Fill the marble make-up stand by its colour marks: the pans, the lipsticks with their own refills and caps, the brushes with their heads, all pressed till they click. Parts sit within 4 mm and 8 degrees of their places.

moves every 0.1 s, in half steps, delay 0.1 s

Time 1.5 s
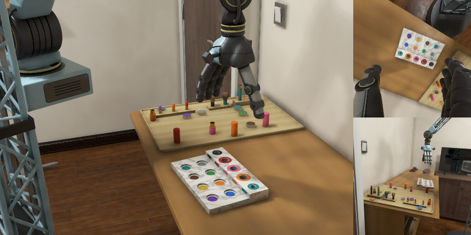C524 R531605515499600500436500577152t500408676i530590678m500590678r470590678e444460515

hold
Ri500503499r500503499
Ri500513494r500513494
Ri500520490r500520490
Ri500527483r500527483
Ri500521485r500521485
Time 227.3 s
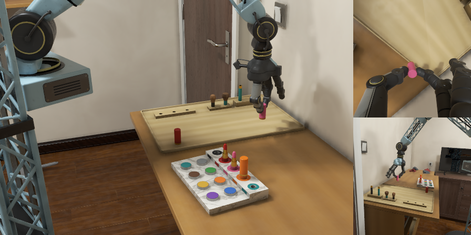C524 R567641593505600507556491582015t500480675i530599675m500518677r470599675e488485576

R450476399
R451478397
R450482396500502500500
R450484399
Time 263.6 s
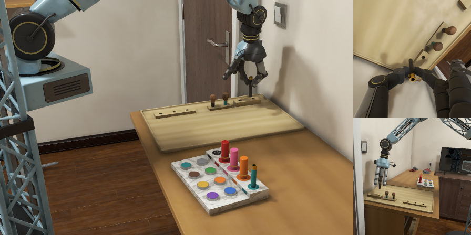C524 R566640652505598518431490572009t500482675i530604673m500514678r470602673e493495589

R456494393501538503500
R455494395499538502500
R454496397499538502500
R456496398499538502500
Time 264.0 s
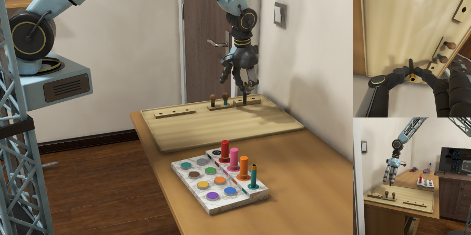C524 R557639630509598516453490588009t500482675i530604673m500514678r470596676e486484581

R456498393499538502500
R454498397499538502500
R454500397499538502500
R455502395500538500500
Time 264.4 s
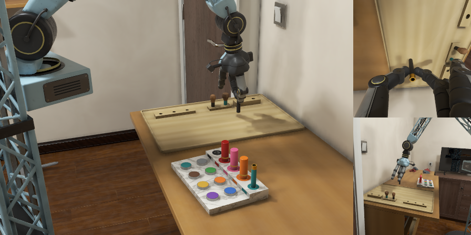C524 R548638609513598513479490597009t500482675i530604673m500514678r470595676e479475574

R455502395500538500500
R455502395499540502500
R455504395499540502500
R456506398499538502500
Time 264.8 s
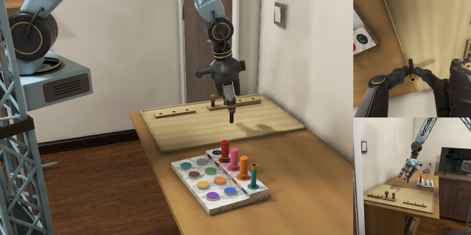C524 R539639587516598510507489599009t500482675i530604673m500514678r470595676e474470567

R455508395499538502500
R456510400499536502500
R463512412500532500500
R468512425500528500500
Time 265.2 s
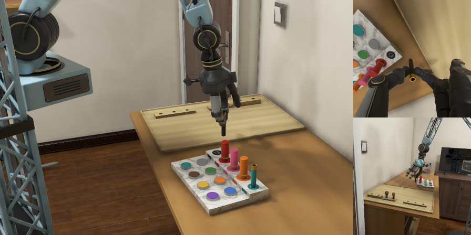C524 R530640567518598505533489594009t500482675i530604673m500514678r470595676e471467559

R476514446497520501500
R485514466497514501500
R493510486
R497506493
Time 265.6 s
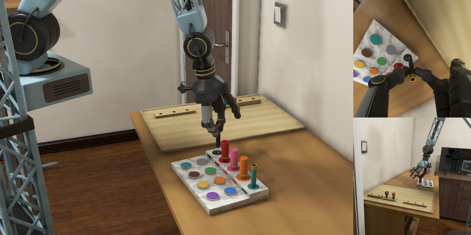C524 R525643555518598502547490587009t500482675i530604673m500514678r470595676e471467554

R499502497
hold
hold
hold
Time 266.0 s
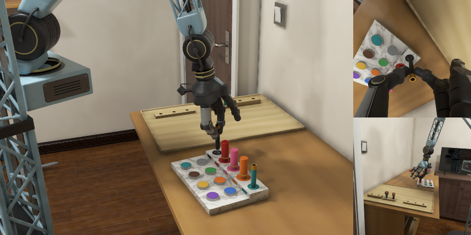C524 R525644553518598501548490587009t500482675i530604673m500514678r470595676e472468554

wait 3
R498508499499500502500
R498516499498500503500
R500520500
R500518500
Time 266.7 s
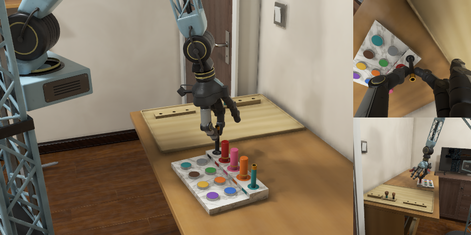C524 R525645553517599501548491587009t500482675i530604673m500514678r470595676e473469555

R498518499
R500520500
R500518500
R500512500
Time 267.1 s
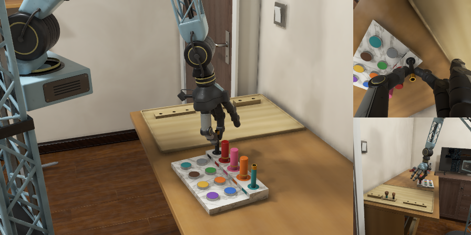C524 R525649553517599500548492587009t500482675i530605673m500514678r470595676e476472555

hold
R500502500
hold
hold
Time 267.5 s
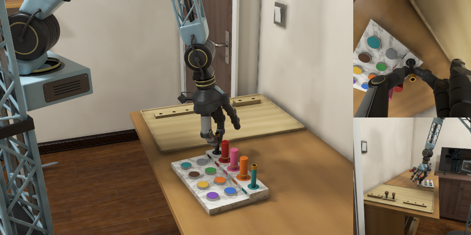C524 R525651553517599500548492587009t500482675i530605673m500514678r470595676e478473555

Rt500507497m500490496
R499502502t500502499i500501499m500496499
Rt500499500i500501500m500501500
hold
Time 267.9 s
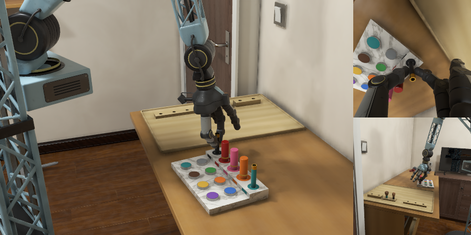C524 R525651553517599500548492587010t500482675i530603673m500515678r470595676e478473555

Rt500499500i500502499m500501500
Rt500499500
Rt500497500i500501500m500503500r500502499
Rt500492500i500507495m500508500r500511495
Rt500491500i500513491m500509500r500520489
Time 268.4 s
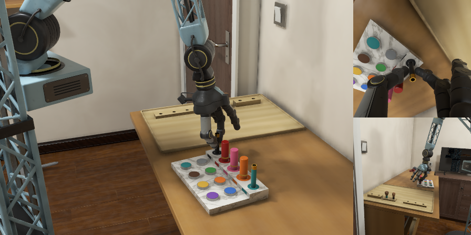C524 R525652553517599500548492587014t500480676i530606672m500517678r470596676e478473555

Rt500494500i500510493r500519488
Ri500515488r500515489
R500498500i500510492r500511492
R500492500i500508493r500507494
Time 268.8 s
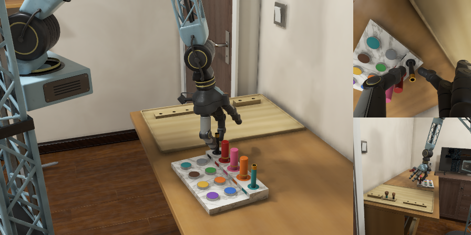C524 R525652553517599500548492587030t500472676i530616665m500525678r470617663e478473555

R500482500r500504496
R500462500i500504496
R501444503i500504496r500502499
R502434518i500505496e449458536
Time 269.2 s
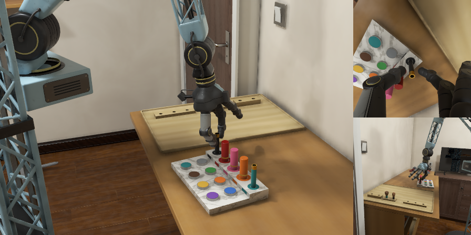C524 R525648553517599500548491587030t500472676i530621660m500526678r470623658e475471555

R505436542502498501500t500499500m500502500
R513456577501496503500t500496500i500503497m500504500
R518476599502496504500
R522492614502494504500
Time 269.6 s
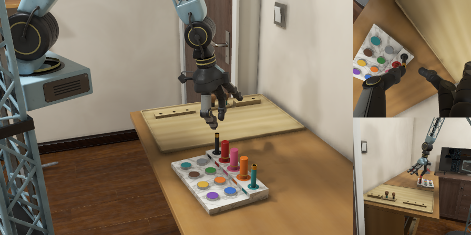C524 R526636561517599501547491588033t500471676i530625657m500527678r470625657e466463564

R522496614502494504500
R521500616502494504500
R521502616504494505500
R522502614505494503500
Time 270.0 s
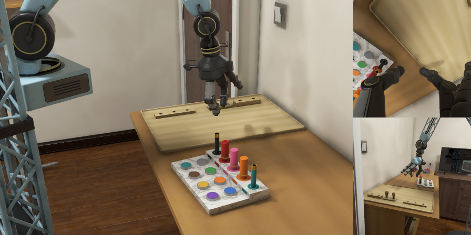C524 R530635584513599503544491589038t500468676i530625657m500529678r470625657e466465579

R520502613503494502500
R519504614503494502500
R521506616503494502500
R520508613505494503500
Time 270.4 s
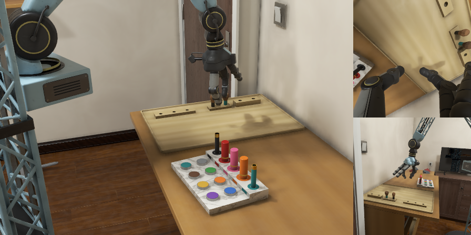C524 R534635608511599505541491591038t500468676i530625657m500529678r470625657e467469591

R519510612504494505500
R520512613504494505500e510534560
R520514613503494502500e510538560
R519518612503494502500e514540555
